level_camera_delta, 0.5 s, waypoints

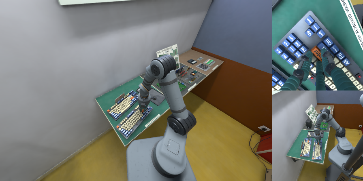R 63 747 437, 0 100 0, 76 0 -65, 24. Base. Camera 790, 0 74 67, 100 0 0

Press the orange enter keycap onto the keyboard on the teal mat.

R500500500500500500515 B500500500
